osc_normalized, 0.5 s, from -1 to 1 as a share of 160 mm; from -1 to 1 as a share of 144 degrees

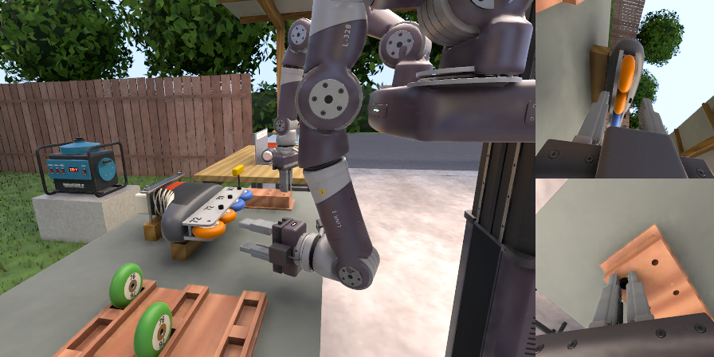R 389 -338 58, 0 -1 -100, 43 90 0, 12. L 394 125 90, 95 -32 0, 0 0 100, 42. Base. Camera 226 653 353, 22 -94 -25, -98 -22 -2

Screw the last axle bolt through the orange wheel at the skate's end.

[0.005, 0.031, 0.380, 0.000, 0.002, 0.007, 1.00, 0.000, 0.000, 0.000, 0.000, 0.000, 0.000, 0.10, 0.000, 0.000, 0.000]
